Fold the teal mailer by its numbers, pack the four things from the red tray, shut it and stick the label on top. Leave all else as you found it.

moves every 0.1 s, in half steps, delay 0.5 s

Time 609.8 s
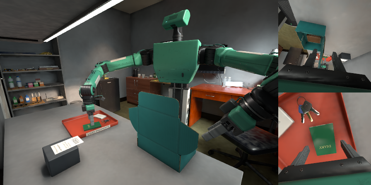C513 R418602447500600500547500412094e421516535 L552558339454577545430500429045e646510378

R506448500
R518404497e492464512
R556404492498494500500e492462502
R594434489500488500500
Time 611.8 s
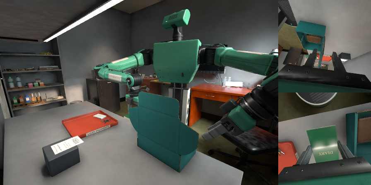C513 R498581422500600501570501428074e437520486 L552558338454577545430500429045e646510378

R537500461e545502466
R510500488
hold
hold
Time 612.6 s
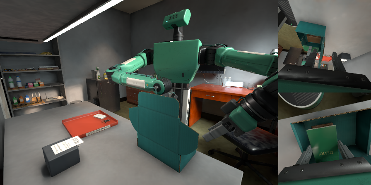C513 R525583392500600500570501428074e462522460 L552558338454576545430500429045e646510378

hold
hold
hold
R500532504
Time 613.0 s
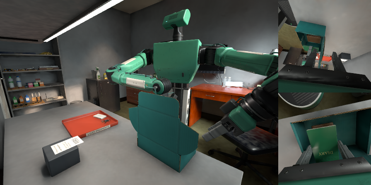C513 R525584392500600500570501428074e462522460 L553558338454576545430500429045e646510378

R500564504
R500578504
R498566502
R500552502
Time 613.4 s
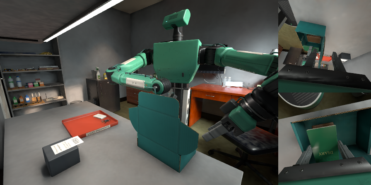C513 R525584392500600500570501428074e461522460 L553558338454576545430500429045e646510378

R500534502498500498514e508514500
R500516502
hold
hold
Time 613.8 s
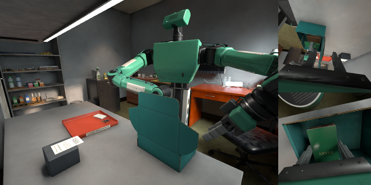C513 R525596392499600501570501428074e464529461 L553558338454576545430500429045e646510378

R498488504
R498442504
R494396506
R479392523
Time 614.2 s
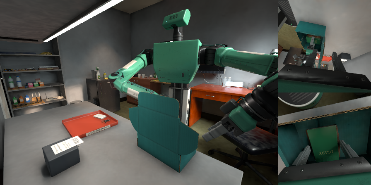C513 R525603392500600500570500428088e465531462 L553558338454576545430500429045e647510378

R458426548e445462528
R431462574e426474555
R411482595
R402494606
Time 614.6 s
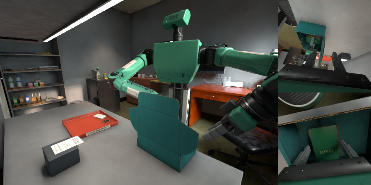C513 R525595393500600500570500428088e462527462 L553558338454576545430500429045e646510378

R402496606
R404496605e424486613
R402496608502502502497e430480619
R402498604502510502500e438478624
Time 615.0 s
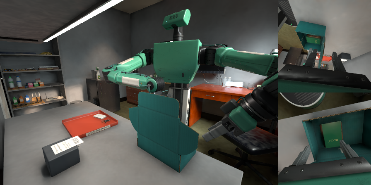C513 R515582403500600500570500428088e447521473 L553558338454576545430500429045e646510378

R397504600502522500497e449484632
R393508592500540500500e459482636
R389512588500556500495e471480633
R387514586502564500500e480476629
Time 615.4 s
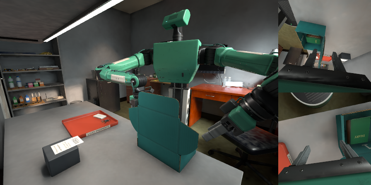C513 R495581425500600499570499428088e430518497 L552558338454576545430500429045e647510378

R389514584502566500495
R389514584502566502500
R389512584500566502496
R389512584500564502500
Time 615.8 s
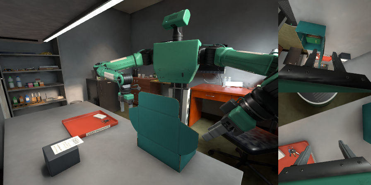C513 R470582447500600499548499412077e422514526 L552558338454576545430500429045e646510378

R387514584500564500497
R391520580500562500500
R397526578500560502500
R416530563502546502500
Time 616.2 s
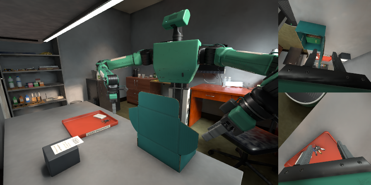C513 R450585463500600500509500400068e421508552 L552558338454576545430500429045e646510378

R440530546500530500500
R469520525500516500500
hold
hold
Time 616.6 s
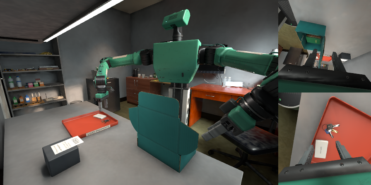C513 R427589480500600500463500407065e425502570 L552558339454577545430500429045e646510378

hold
hold
hold
R506498498
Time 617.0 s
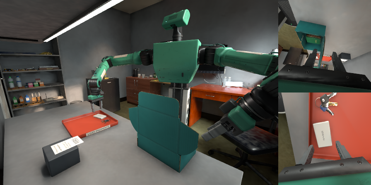C513 R416594489501600500446500416065e426501573 L552558339454577545430500429045e646510378

hold
hold
hold
R502528506
R502558508
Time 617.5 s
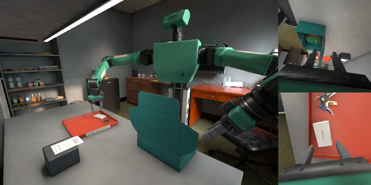C513 R416594488500600500446500416065e426501573 L552558339454577545430500429045e646510378

R502566506e493518476
R500550504500500500476
R500524500
R502506502
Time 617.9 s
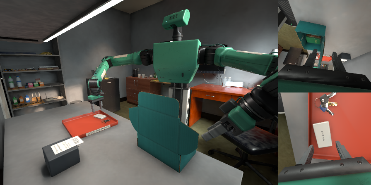C513 R416595488500600500446500416065e426501572 L552558339454577545430500429045e646510378

hold
R502492502
R506452498
R512410492500496502500
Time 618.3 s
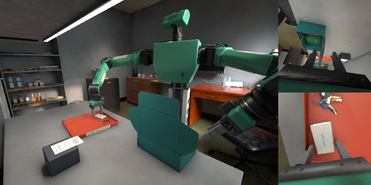C513 R416607489500600500446501416056e425504569 L552558338454577545430500429045e646510378

R539408473500480500500
R568436454500460500500
R590464435500448500500
R599476424500442500500e481526429
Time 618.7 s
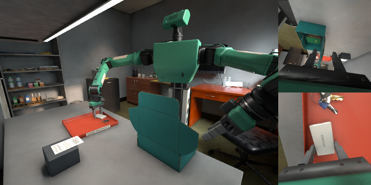C513 R416606489501600500446501416055e425503570 L552558338454577545430500429045e646510378

R609480420500440498500e481528413
R609480422498440498500
R609480424498440498500
R607480422500440500500
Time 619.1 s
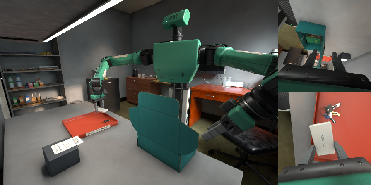C513 R426590482500600500463500407055e424503567 L552558339454577545430500429045e646510378

R607480422500440500500e502530376
R607480422500440500500e509522370
R607480422500440498500e518520371
R607482420500442498500e527520367
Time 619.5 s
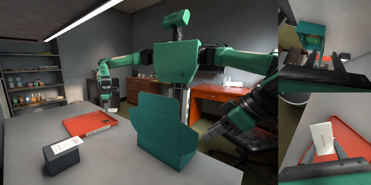C513 R448587465500600500505500400055e421509549 L552558338454577545430500429045e646510378

R605488416498458498500e537518367
R599494412498474500500
R597498409
R593502407
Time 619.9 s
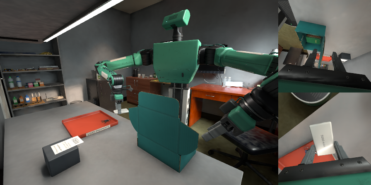C513 R470583448499600500547501412055e422514523 L552558338454577545430500429045e646510378

R591504405
R593504405e580512391
R591504405e586506397
R589504407e591504405
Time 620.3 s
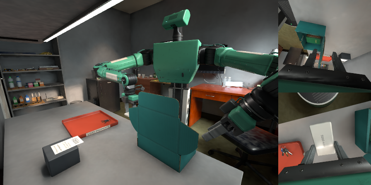C513 R491581430500600500569501428055e431519495 L552558338454577545430500429045e646510378

R577504419
R560504438
R533500465
hold
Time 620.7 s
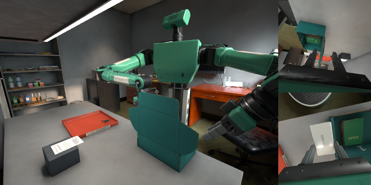C513 R510582409500600501569501428055e447521472 L552558338454576545430500429045e647510378

R498498502
hold
R498502502500498500500
R490526494
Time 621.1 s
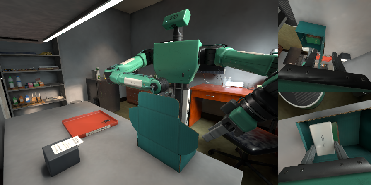C513 R525583393500600500569501428055e462522460 L553558338454576545430500429045e647510378

R482552489
R486562492
R494556498e512524504
R500544502e512518502
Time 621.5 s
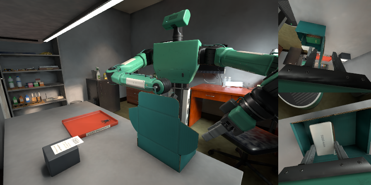C513 R525584392500600500569500428055e462523460 L552558338454576545430500429045e647510378

R500530504500500500514e508510500
R500516504e506510500
hold
hold
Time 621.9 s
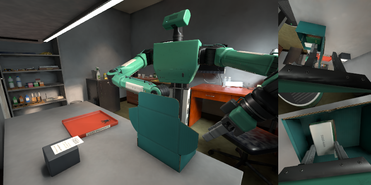C513 R523594390500600500570500429055e463528461 L553558338454576545430500429045e647510378

R498488502
R498444504
R492402508
R475404531e456454514
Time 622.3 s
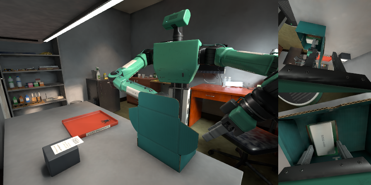C513 R523600390500600500570500429069e464530461 L553558338454576545430500429045e647510378

R452440558e437468538
R429472585e420486567
R415488601e411494587
R412494607e413496599
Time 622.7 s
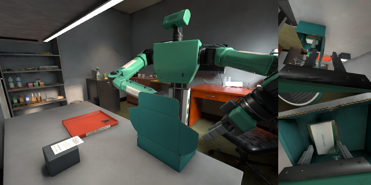C513 R522590391500600500570500429069e462525461 L553558338454576545430500429045e646510378

R412496607e420492605
R410496607e426484611
R408498609
R406502603
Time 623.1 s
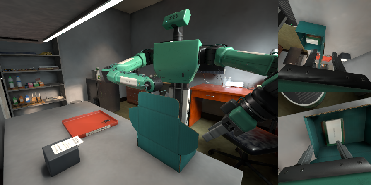C513 R512582403500600500570500429069e446521474 L552558338454576545430500429045e646510378

R401508598500500500503
R393514588500498500500
R391522578e472476619
R389526574502498500500e480472613
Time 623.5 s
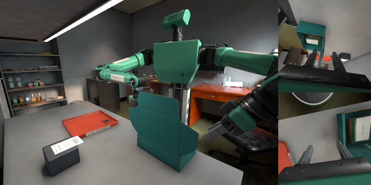C513 R494581425500600500570500429069e430518498 L553558338454576545430500429045e647510378

R389526574502498500500
R390530572
R394534570500498500500
R416534557
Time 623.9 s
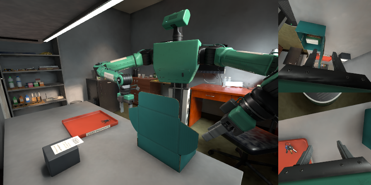C513 R473583445500600499571499429072e422514525 L552558339454576545430500429045e646510378

R439532542500498502500
R469520521
hold
hold
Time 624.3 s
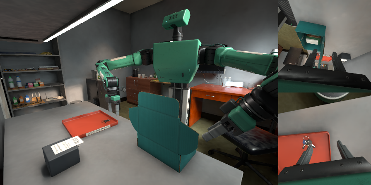C513 R450589460500600500572500430072e421509547 L552558339454576545430500429045e646510378

hold
R502528506500502500500
R502558510500504500500
R502566510500504500500e501522484
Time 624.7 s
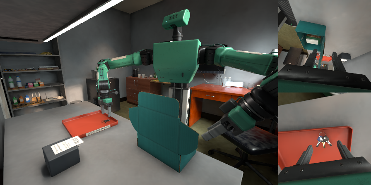C513 R438595467500600500572500431072e421508553 L552558339454577545430500429045e646510378

R502548504500502500460e499512480
R502526502500500500460e500508486
R502506500500500500472
hold
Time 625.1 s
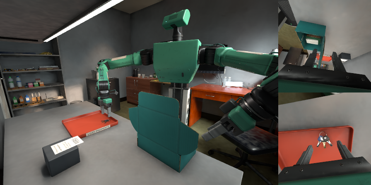C513 R438599468500600500572500430072e422510553 L552558339454577545430500429045e646510378

R502492500
R506450498
R514406492
R543402472
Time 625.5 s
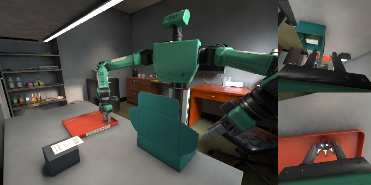C513 R439608468500600500571500430049e422512551 L552558338454577545430500429045e646510378

R574432453
R600454434500500500500e495516412
R609466426500502500500e500522392
R615468424e508526380
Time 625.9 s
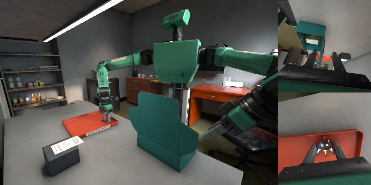C513 R440598467500600500571500429050e421509552 L552558338454577545430500429045e646510378

R615470426e516524375
R617470424e525522367
R615474420e535522365
R609484412e547522364
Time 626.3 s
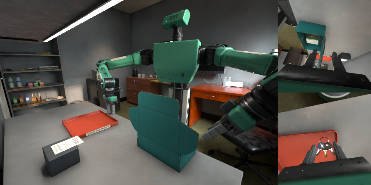C513 R458587455500600500570500429050e420511537 L552558338454577545430500429045e646510378

R603494404e559522366
R599500400e570524371
R599502400498500500500e576520379
R599502400e584514385
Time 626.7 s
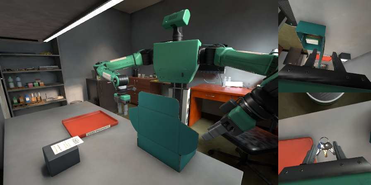C513 R478582441500600500570500429050e425516511 L552558338454577545430500429045e646510378

R597504401e590510393
R597504401e599508398
R597504401e607504404
R597504401
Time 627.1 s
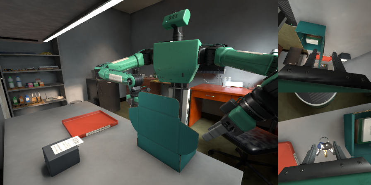C513 R500581420500600501570501429050e438520484 L552558338454576545430500429045e646510378

R595504403
R583504413
R564502432
R535500463
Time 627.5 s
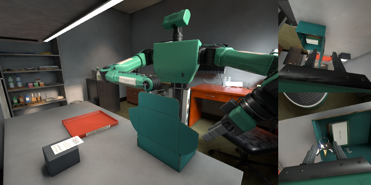C513 R520582399500600501570501429050e458521462 L553558338454576545430500429045e647510378

R510498488
hold
hold
hold
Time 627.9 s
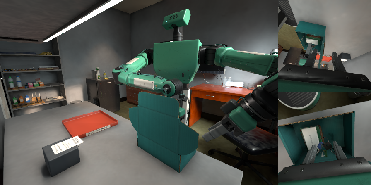C513 R539583379500600501570501429050e480522449 L553558338454576545430500429045e647510378

hold
R496500504
hold
hold
